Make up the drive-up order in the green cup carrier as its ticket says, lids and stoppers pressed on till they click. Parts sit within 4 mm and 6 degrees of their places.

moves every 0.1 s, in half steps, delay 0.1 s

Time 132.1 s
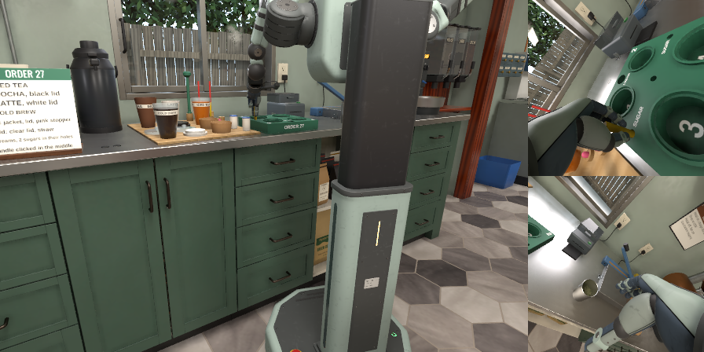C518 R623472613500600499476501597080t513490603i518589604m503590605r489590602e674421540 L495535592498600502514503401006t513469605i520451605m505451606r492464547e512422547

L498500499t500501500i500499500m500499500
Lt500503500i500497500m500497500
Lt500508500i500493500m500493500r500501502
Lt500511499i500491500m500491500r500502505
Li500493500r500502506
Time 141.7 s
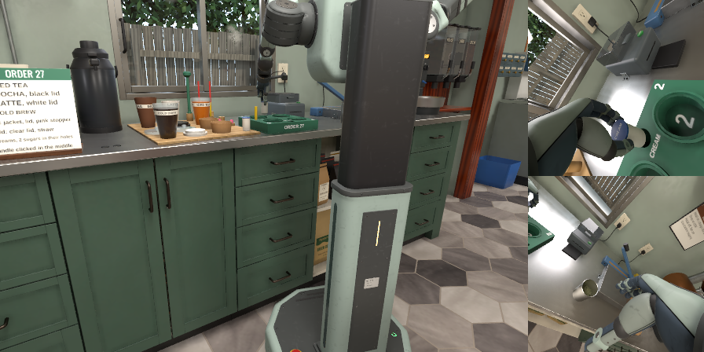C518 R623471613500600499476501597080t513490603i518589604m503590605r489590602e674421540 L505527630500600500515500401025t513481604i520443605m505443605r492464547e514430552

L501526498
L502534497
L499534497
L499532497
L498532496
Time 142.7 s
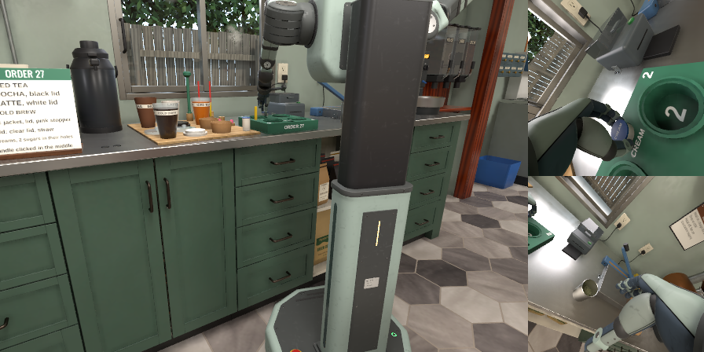C518 R623471613500600499476501597080t513490603i518589604m503590605r489590602e674421540 L506539630500600500514500401025t513481604i520443605m505443605r492464547e514440555

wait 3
L499498497
hold
hold
Lt500493499i500503499m500503499
Lt500501500i500501500m500501500
Li500499500m500499500
hold
Lt500500499i500499500m500499500
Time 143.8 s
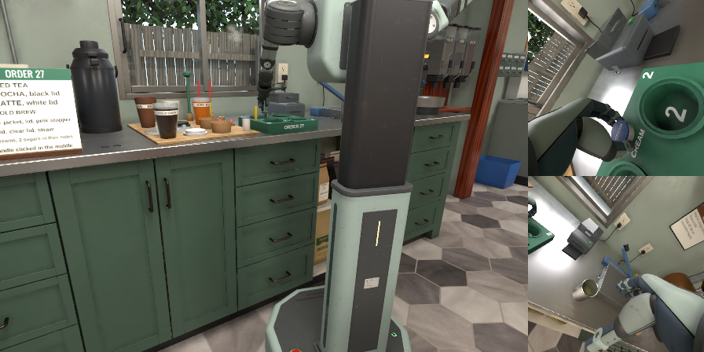C518 R623472613500600499476501597080t513490603i518589604m503590605r489590602e674421540 L506539630500600500514500401028t513483605i520442605m505442606r492464547e514440555

Lt500501500i500498500m500498500
Lt500505500i500494500m500494500
Lt500508500i500491500m500490500r500501504
Lt500508500i500491500m500490500r500502505
Lt500505500r500502505
Lr500501505
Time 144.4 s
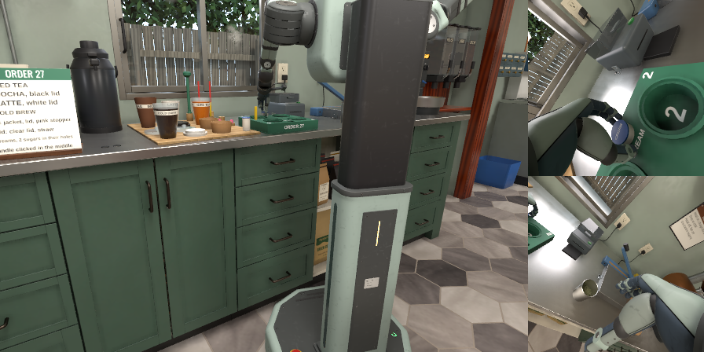C518 R623471613500600499476501597080t513490603i518589604m503590605r489590602e674421540 L506539630500600500514500401045t512490604i520433605m505432606r492466551e514440555

hold
Li500499500
hold
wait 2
L499478497
L498456496
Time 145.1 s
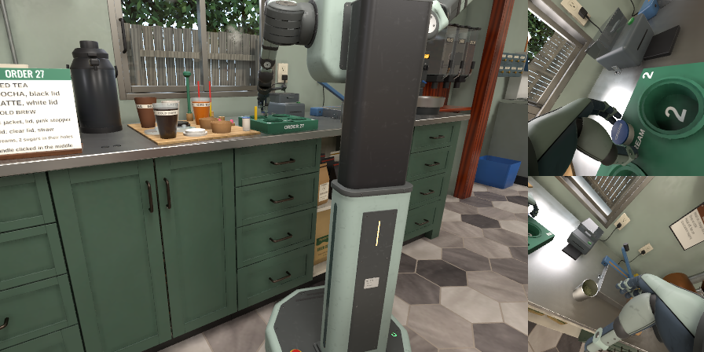C518 R623471613500600499476501597080t513490603i518589604m503590605r489590602e674421540 L506539630500600500514500401049t512491604i520430605m505430606r492467555e514440555

L498438489501504498500
L495434478501508498500
L485438453500518500500
L478446427500528500500
L471460411500534500500
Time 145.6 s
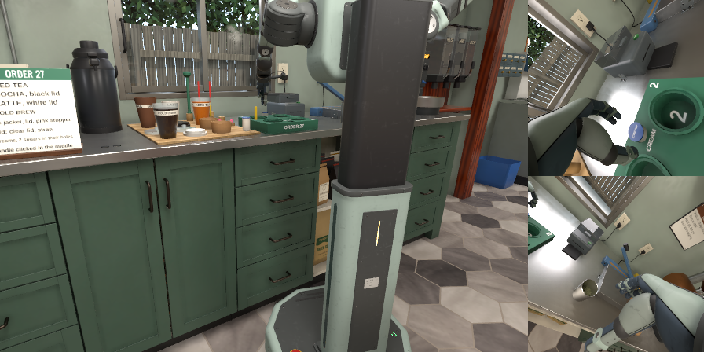C518 R623472613500600499476501597080t513490603i518589604m503590605r489590602e674421540 L505525625501600500508500400049t512491604i520430605m505430606r492467555e513427550

L471472408500536500500
L471484408500536500500
L471490408500536500500
L472494406500536500500
L472498406500536500500
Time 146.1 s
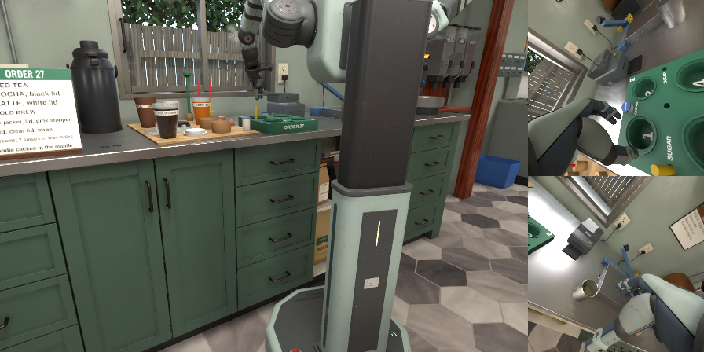C518 R623471613500600499476501597080t513490603i518589604m503590605r489590602e674421540 L497518602501600501477501403049t512491604i520430605m505430606r492467555e503414540

L472504406499536502500
L470510405497536501500
L472516409498536499500
L474524415500534500500
L477532428500528500500
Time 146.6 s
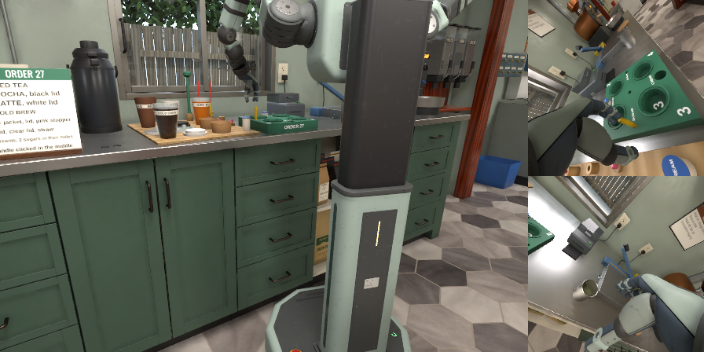C518 R623471613500600499476501597080t513490603i518589604m503590605r489590602e674421540 L490519579501600500447501415049t512491604i520430605m505430606r492467555e490412533

L482534446499522502500
L490532467499514502500
L495526482
L500514493500502500500
hold
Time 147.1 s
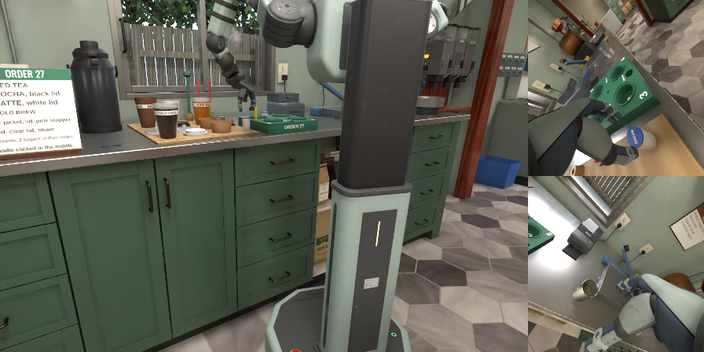C518 R622471613500600499476501597080t513490603i518589604m503590605r489590602e674421540 L486527567500600500434500425049t512491604i520430605m505430606r492467555e481417533

L501500498
hold
hold
hold
hold
L499498497
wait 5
L501500498
hold
hold
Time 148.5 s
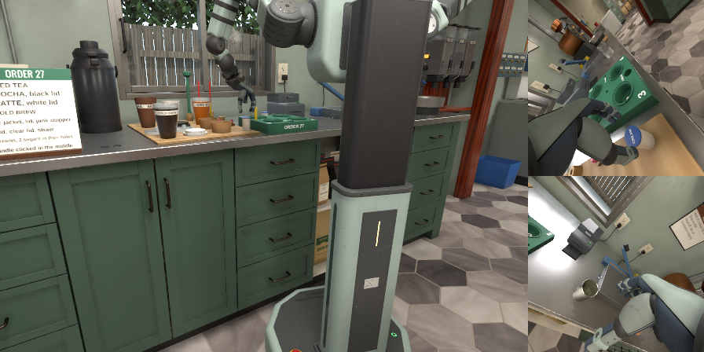C518 R623471613500600499476501597080t513490603i518589604m503590605r489590602e674421540 L487528566500600500433500425049t512491604i520430605m505430606r492467555e481418533

hold
L500520500
L500540500
L498546499
L498536499
L499520497
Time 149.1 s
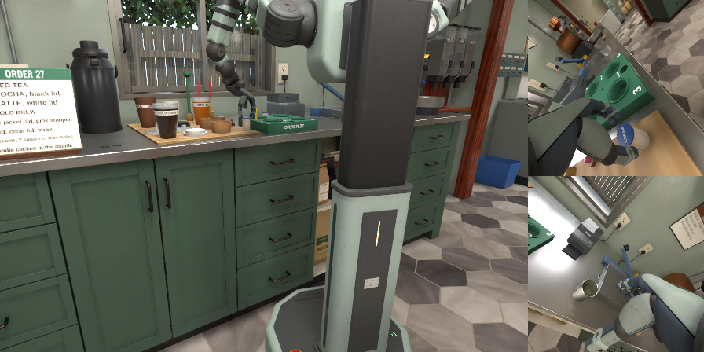C518 R623471613500600499476501597080t513490603i518589604m503590605r489590602e674421540 L487535567500600500433500425049t512491604i520430605m505430606r492467555e479423536

hold
hold
hold
Lt500498500i500502500m500502500
L500498500502498501500t500495500i500505500m500506500
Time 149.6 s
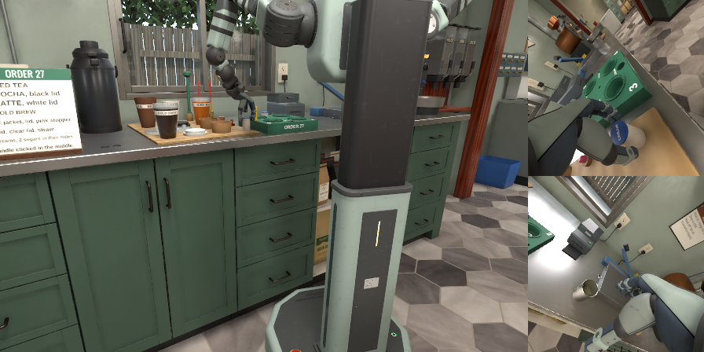C518 R623471613500600499476501597080t513490603i518589604m503590605r489590602e674421540 L487537567500600500433500425049t512491604i520430605m505430606r492467555e478426537

Lt500495500
Lt500495500i500505500m500506500
Lt500496500i500505500m500506500
Lt500496500i500505500m500506500
Lt500496500i500505500m500506500
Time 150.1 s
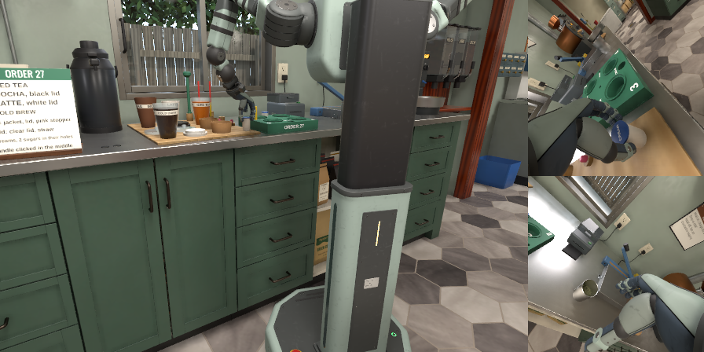C518 R623471613500600499476501597080t513490603i518589604m503590605r489590602e674421540 L487537567500600501434500425036t513486605i520437605m505438606r492467555e478425537

L499500497t500496500i500505500m500506500
Lt500496500i500505500m500506500
Lt500501500i500505500m500501499
Lt500501500i500506500
Lt500495499i499502499m500504498
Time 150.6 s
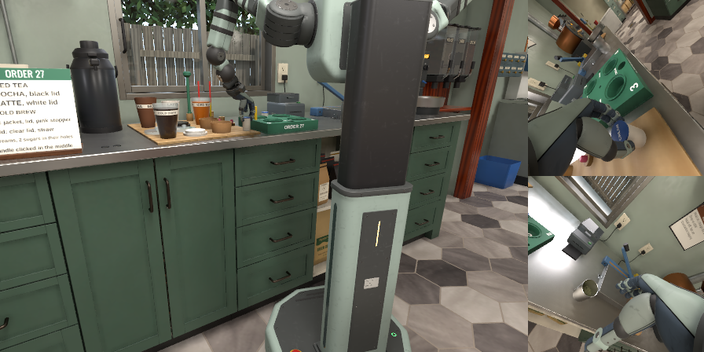C518 R623471613500600499476501597080t513490603i518589604m503590605r489590602e674421540 L487537567500600501434500425027t513483605i520444606m505444606r492467555e478425537

Lt501488498i499502499m500506499r500499499
L499500497499502502500r500500497
L499500497t501488498i499503499m500506499
L499500497498502499500i499505499m500507498r500500498
Lr500500498
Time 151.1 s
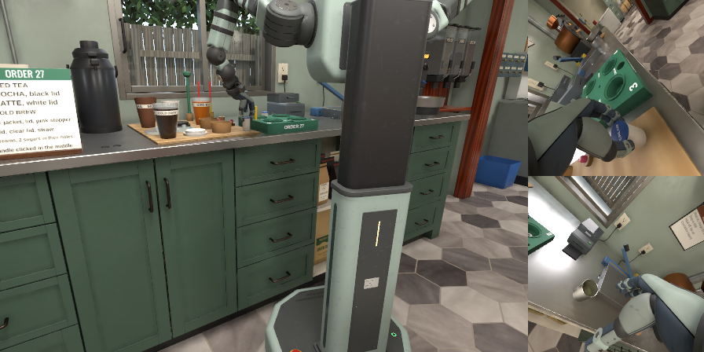C518 R623471613500600499476501597080t513490603i518589604m503590605r489590602e674421540 L487537567499600500433500425025t513482605i520444605m505444606r492466553e479425537

L499500497500500500500t500488498r500500498
Lm499507497r500500498
Lt500488497r500500498
L499496497t500487497r500500498
L499478497r500499498
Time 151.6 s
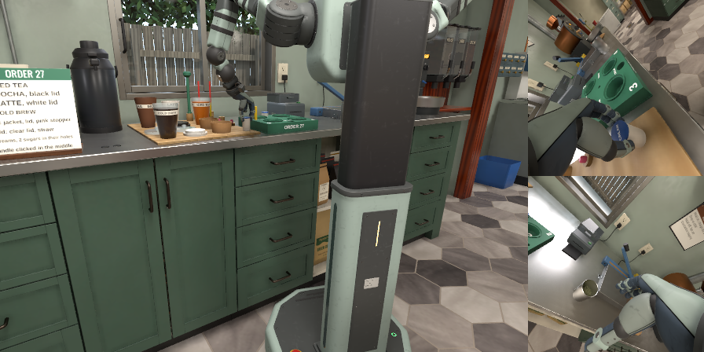C518 R623471613500600499476501597080t513490603i518589604m503590605r489590602e674421540 L487537567500600500433500426025t513482605i520444605m505445606r492466550e478425537

L506456499i500505498
L529440507m500508497r500499499
L556434516t500486497r500499499
L581444525
L596462532
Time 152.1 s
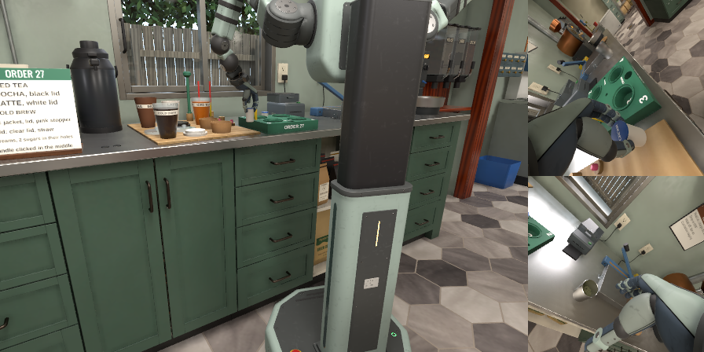C518 R622471613500600499476501597080t513490603i518589604m503590605r489590602e674421540 L492526569500600500433500426024t513482605i520445605m505445605r492465548e486416534

L601480535i499506499r500499499e583484519
L603492535501500498500t500485497e583494522
L600500533m500509497
L597506531
L583512526
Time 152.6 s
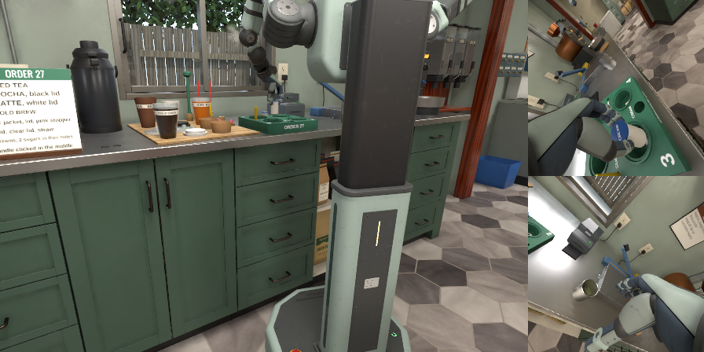C518 R623472613500600499476501597080t513490603i518589604m503590605r489590602e674421540 L518522578500600500433499426024t513482605i520445605m505445606r492464547e506411538

L565516520e536516518
L542518512501498498500e509516515
L523518508e497516512
Le495512508
L501502498
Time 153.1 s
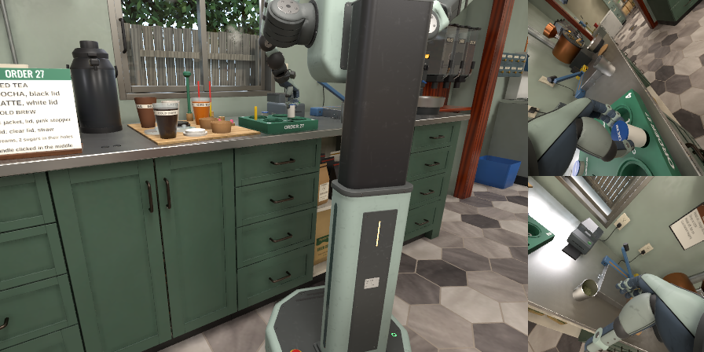C518 R623472613500600499476501597080t513490603i518589604m503590605r489590602e674421540 L534526583500600500434500425024t513482605i520445605m505445606r492464547e515414542

hold
hold
hold
hold
hold
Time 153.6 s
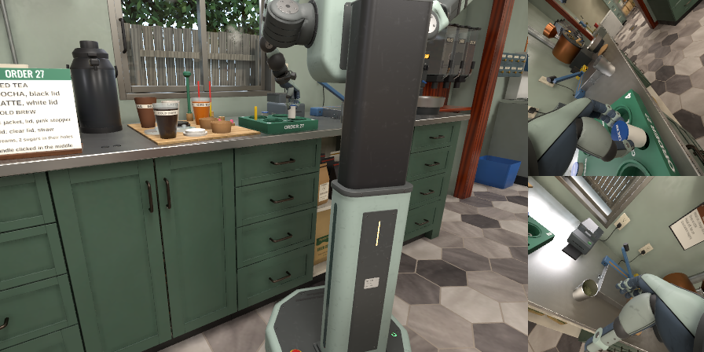C518 R623471613500600499476501597080t513490603i518589604m503590605r489590602e674421540 L534526583500600500434500425024t513482605i520445605m505445606r492464547e515414542

L494498498
L495498497
hold
hold
hold
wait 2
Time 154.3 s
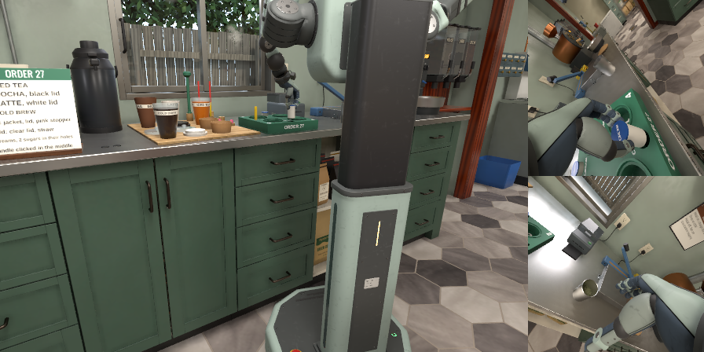C518 R623471613500600499476501597080t513490603i518589604m503590605r489590602e674421540 L533526583500600500434500425024t513482605i520445605m505445606r492464547e514414542

hold
L500514500501500503500
L502528501503500507500
L500536500
L498534499
L497534498m500510496
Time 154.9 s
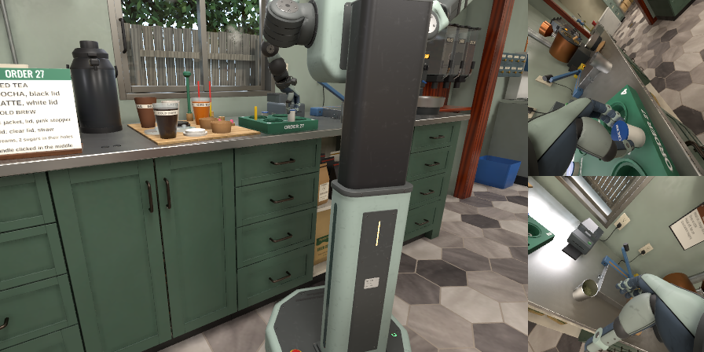C518 R623472613500600499476501597080t513490603i518589604m503590605r489590602e674421540 L534532584497600501434499425024t513482605i520445605m505445606r492464547e516418544

L497532498500500500500
L499526497
L499518497
L499508497
hold
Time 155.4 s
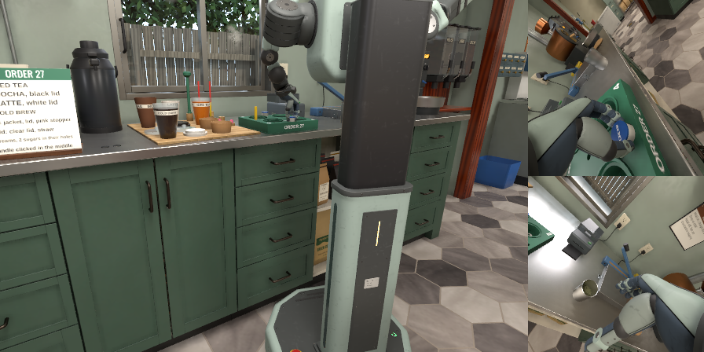C518 R623471613500600499476501597080t513490603i518589604m503590605r489590602e674421540 L534539584497600501434499425024t512482605i520445605m505445605r492464547e515424549

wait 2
Lt500489498i499504499m500507497
L499500497t500496499i500501500m500502499
Lt500501500i500499500m500499500
hold
L498500496i500499500m500499500
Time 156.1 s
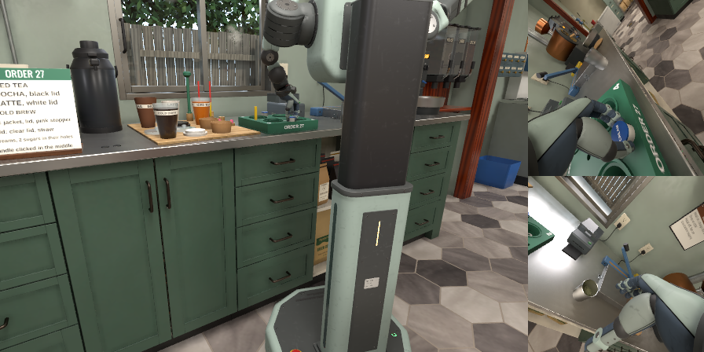C518 R623472613500600499476501597080t513490603i518589604m503590605r489590602e674421540 L534539584497600501434499425027t512484605i520444605m505444606r492464547e515424549

Lt500501500i500498500m500499500
Lt500503500i500496500m500497500
Lt500506500i500491500m500491500r500501502
Lt500508500i500486500m500489500r500501504
Lt500507500i500484500m500488500r500501504
Lt500503499i499486499m500491499r500501505
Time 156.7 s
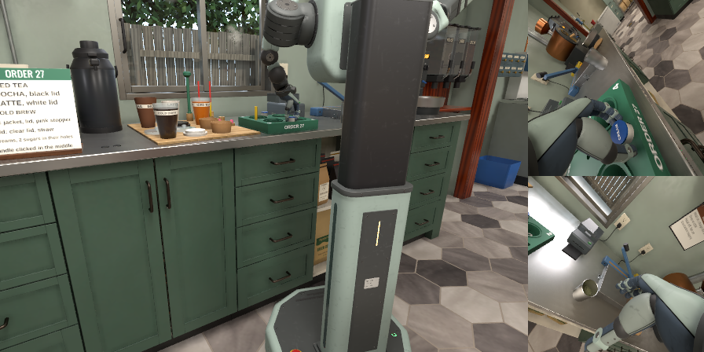C518 R623471613500600499476501597080t513490603i518589604m503590605r489590602e674421540 L534539584497600501434499425043t512490605i520434605m505435606r492465549e515424549

Lm500493499r500501504
Lt500499500i500502500r500501504
Li501506501
L500498500
Li500505501m500498501r500500501
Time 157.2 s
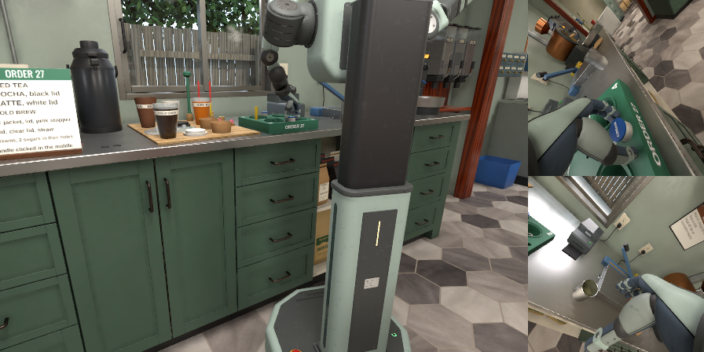C518 R623471613500600499476501597080t513490603i518589604m503590605r489590602e674421540 L534539584497600501434499425051t512491605i520427605m505429604r492466555e515424549

L498492499
L499472497i500503500m500499501
L498456496i500501500m500501500
L493452493m500503500
L477458488500498500500i500499500
